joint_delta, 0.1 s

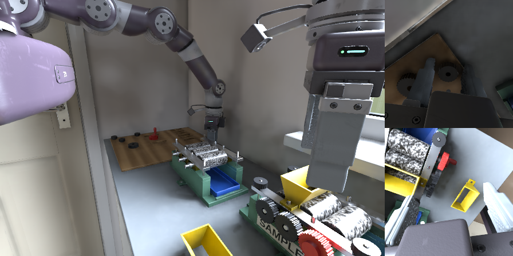R joints 19 25 23 106 1 25 35, 401 -303 211, 0 0 -100, -81 -58 0, 94. L joints -1 90 -7 57 0 41 -44, 583 181 22, -1 0 -100, -71 -71 0, 39. Torso joints 882. Base. Camera 177 -414 304, 45 85 -28, 88 -47 0

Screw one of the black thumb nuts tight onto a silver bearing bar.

L500501499498500502500475 B500500500
